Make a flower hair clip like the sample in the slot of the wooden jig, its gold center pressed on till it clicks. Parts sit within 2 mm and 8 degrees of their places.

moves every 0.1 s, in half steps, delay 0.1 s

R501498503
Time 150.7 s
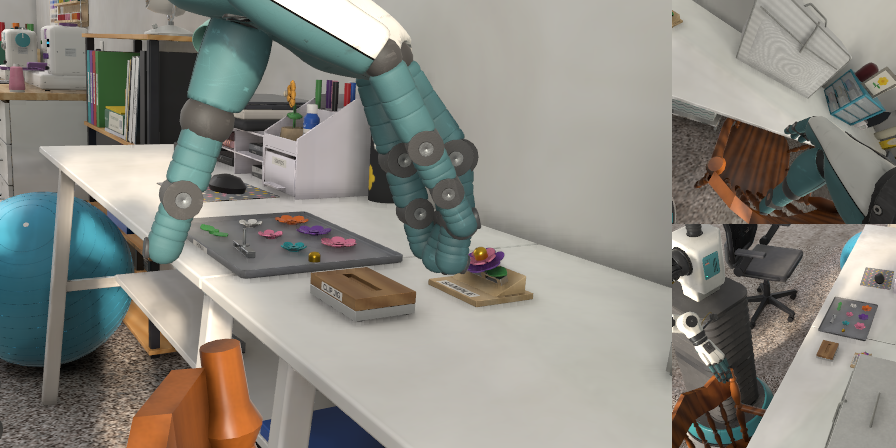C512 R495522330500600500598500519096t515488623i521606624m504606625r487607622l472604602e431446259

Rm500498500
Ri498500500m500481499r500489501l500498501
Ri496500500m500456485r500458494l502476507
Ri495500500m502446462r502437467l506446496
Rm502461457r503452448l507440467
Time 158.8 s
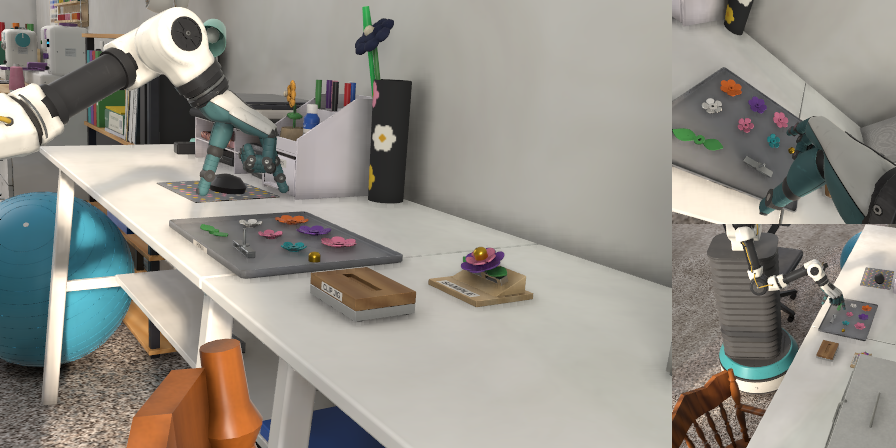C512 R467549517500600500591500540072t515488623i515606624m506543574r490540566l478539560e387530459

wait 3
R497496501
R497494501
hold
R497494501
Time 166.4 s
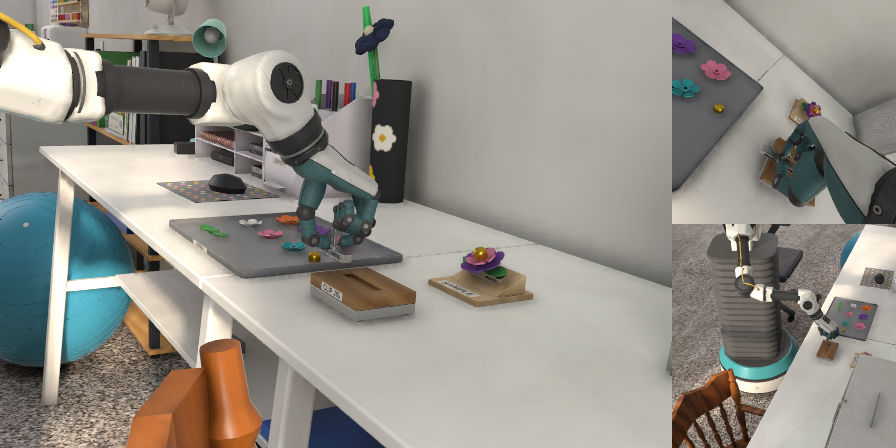C512 R499561476499600500588501547004t518533607i518559608m506544566r490542559l478541553e409506423

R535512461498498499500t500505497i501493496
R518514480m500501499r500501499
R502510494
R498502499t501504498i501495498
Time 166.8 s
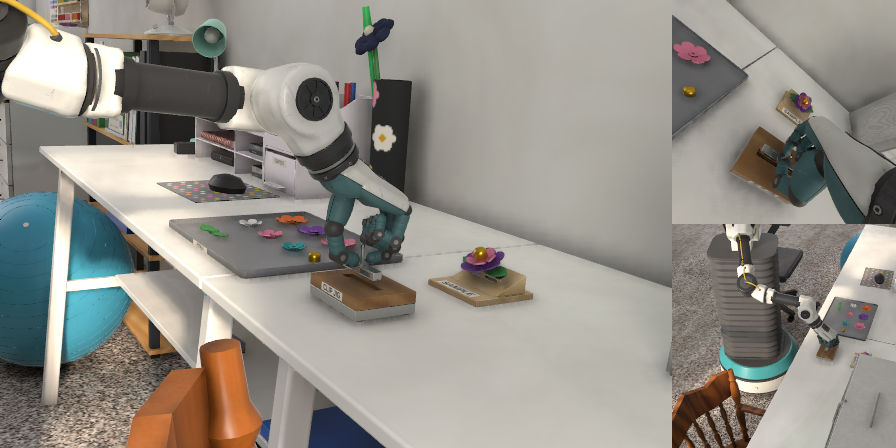C512 R508564467500600500588500548004t518533607i518558608m506545563r490543556l478542551e413503424

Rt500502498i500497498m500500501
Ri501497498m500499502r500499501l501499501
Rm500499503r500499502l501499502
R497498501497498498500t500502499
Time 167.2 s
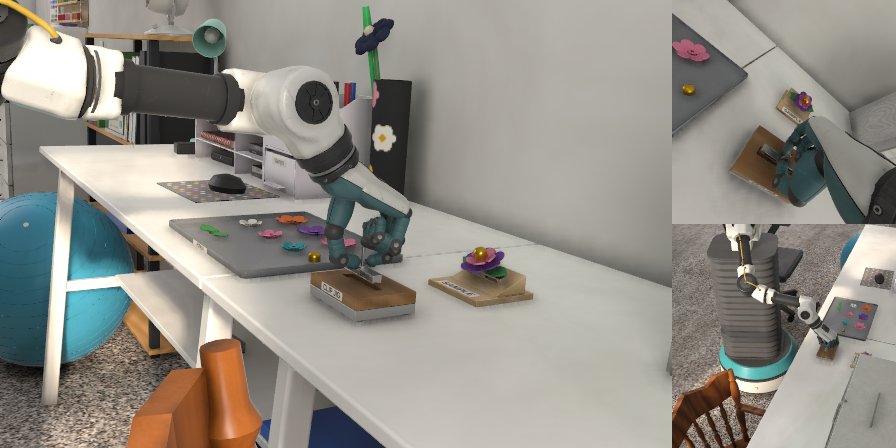C512 R508564467500600500588500548004t518533606i518559608m506545564r490543557l478541552e413503425

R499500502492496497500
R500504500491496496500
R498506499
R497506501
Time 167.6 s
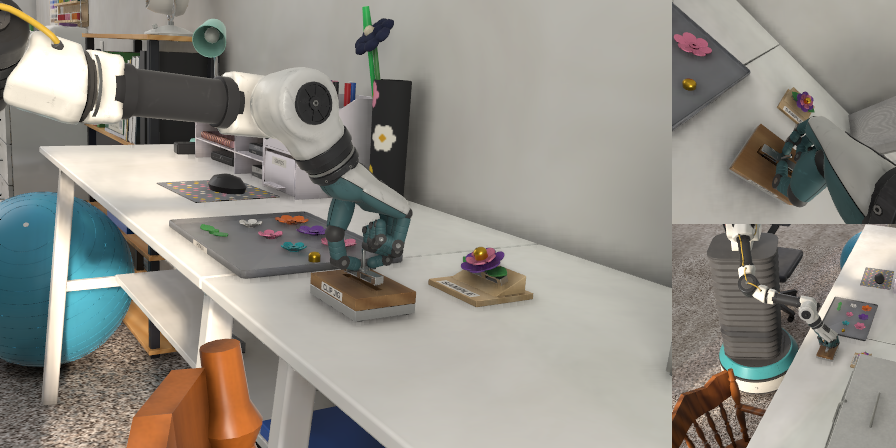C512 R508565467501600496587501550004t518533607i519559608m506544566r490542558l479541553e413505426

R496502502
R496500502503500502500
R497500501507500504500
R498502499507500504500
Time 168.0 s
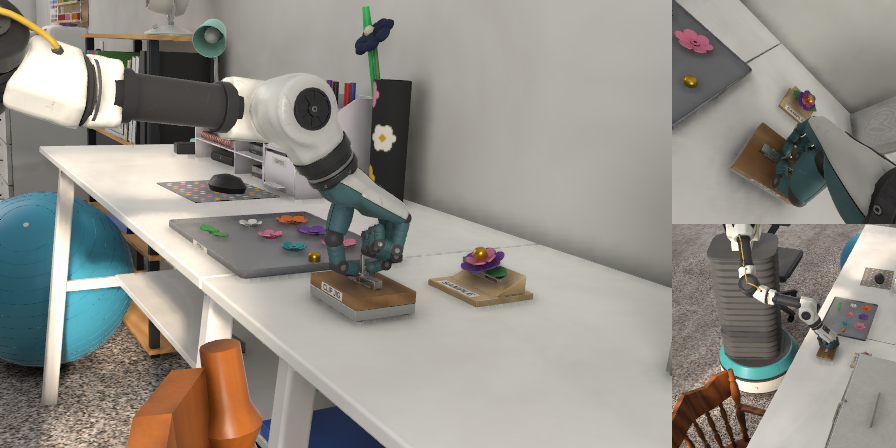C512 R508566467501600496587501550004t518533607i519559608m506544566r490542558l479541553e412505427

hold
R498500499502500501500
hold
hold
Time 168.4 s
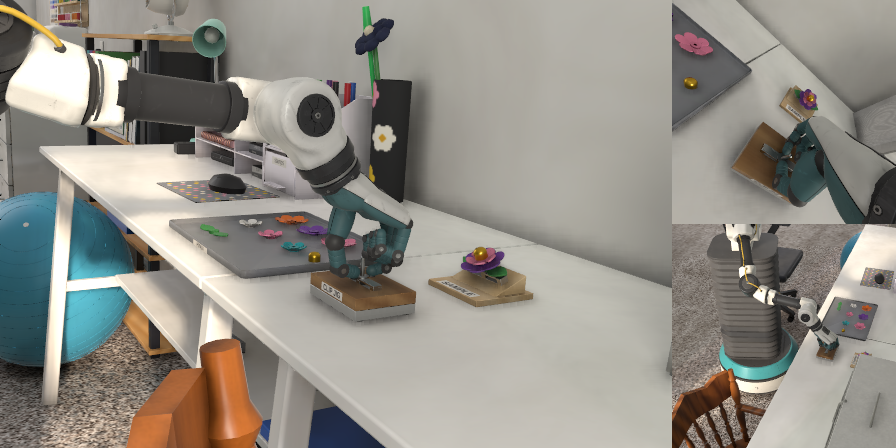C512 R508567467499600499587501550004t518533607i519559608m506544566r490542558l479541553e413505427

hold
Rt500501499i500498499
R497494501t500500499i500499500
Rt500498500i500502500
R497490501t500495502i500505500
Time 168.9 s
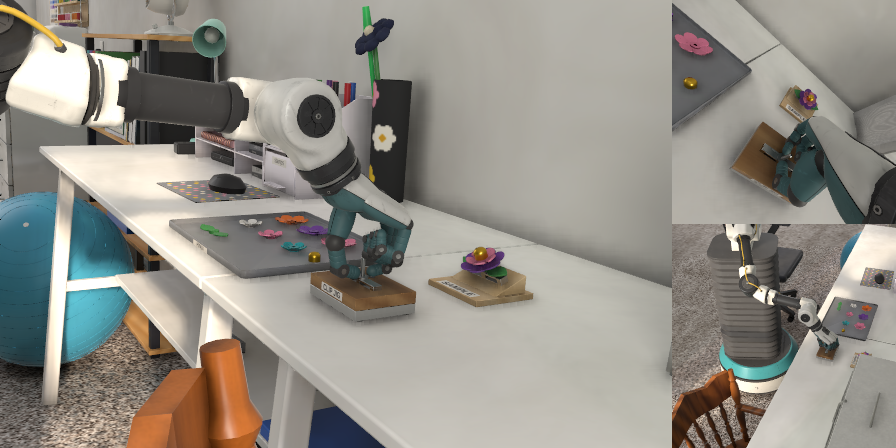C512 R508567467499600499587501550004t518533606i518559608m506544566r490542558l479541553e413505427

R497480501t500496501i500506500m500500501r500500501l500500501
R496466502t500498500i499504500m500499504r500498503l500498503
R487452516501498498500m500500506r500498504
R473446535500494500500m500500506r500498504l501498503
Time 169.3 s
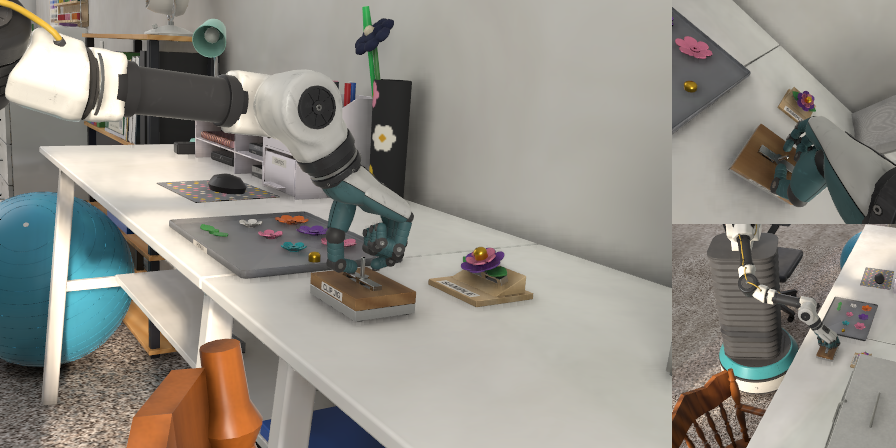C512 R508564467499600499587501550011t518529607i518564608m506544568r490542560l478540555e413503426

R452460562500490500500m500500504r500499503l501499502
R437478585500486500500
R427498600502484501500r500500502l500500501
R427506600502484501500
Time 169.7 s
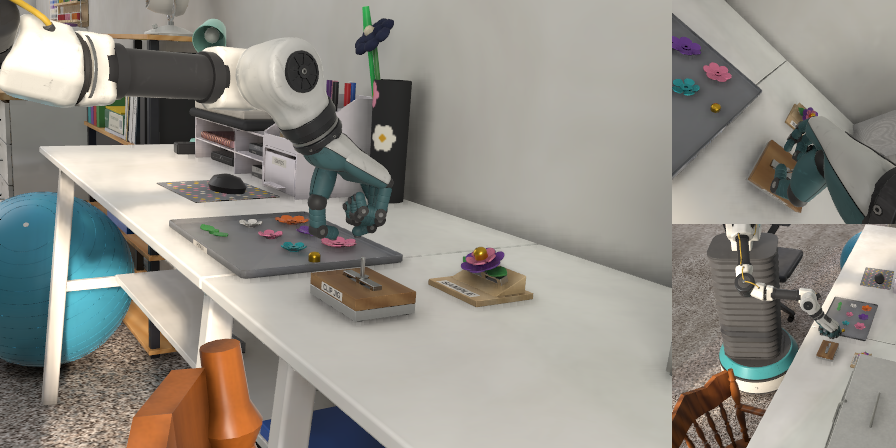C512 R502557475500600499584501554011t518529607i518565608m506544573r490540564l479538558e412503422

R427510600500484500500l500501501
R428510599500484500500
R427510600500484500500l500501501
R427510600500484500500l500500501
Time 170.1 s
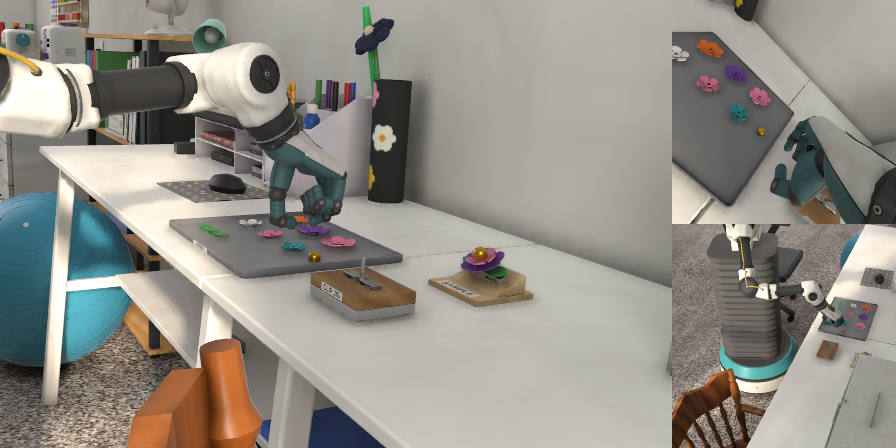C512 R487559496500600499577501563011t518528607i518565608m506543574r490540565l479539559e405515432

R427510600500484500500
R427510600500484500500
R428510599500484500500
R428510599500484500500
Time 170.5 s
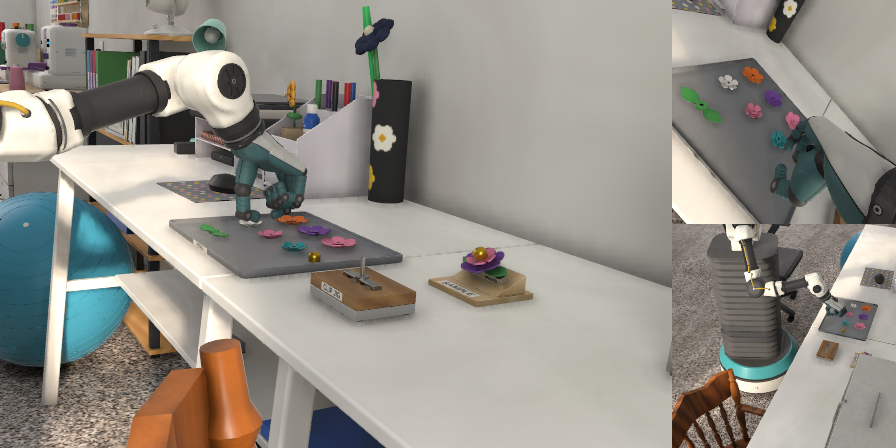C512 R473562516500600499570501571011t518529607i518565608m506543574r490540566l479539560e395526449

R427512600502484501500
R430514595500484500500
R438516584501486498500
R448520569501488498500
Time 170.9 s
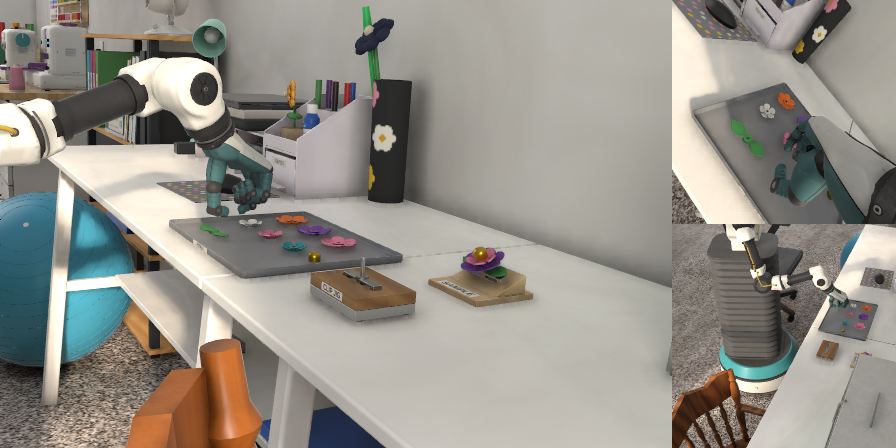C512 R460565535500600499562501578011t518529607i518565608m506543574r490540566l479539560e384531468

R465522542
R481520521
R494512506
R496504502
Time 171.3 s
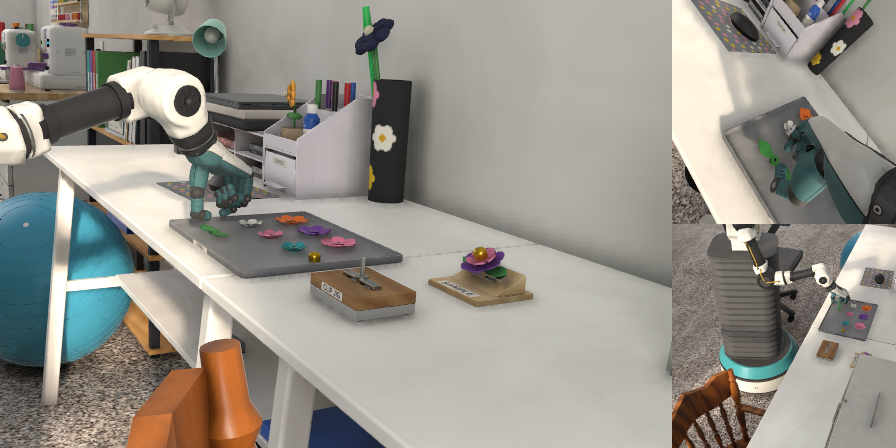C512 R453569545500600500558500582011t518529607i518565608m506543574r490540566l479539560e377531477

hold
hold
R498506499
R498514499
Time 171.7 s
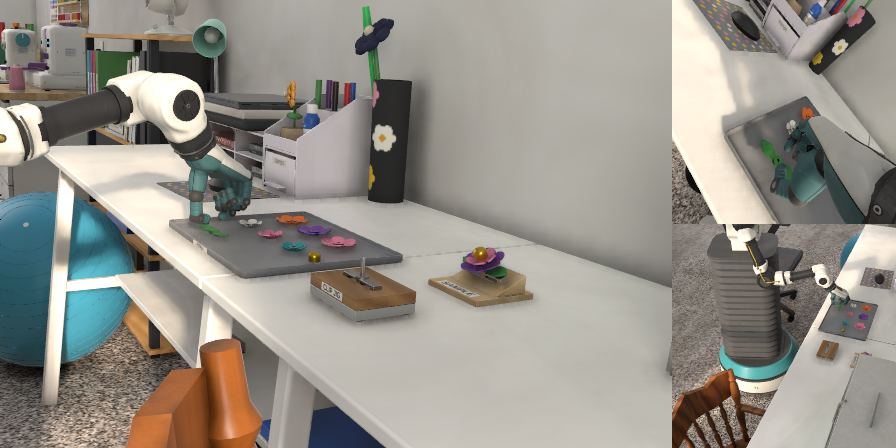C512 R452570545500600500558500582011t518529607i518565608m506543574r490540566l479539560e377531477

R498518499
R500514500500500500500
R497508501
hold
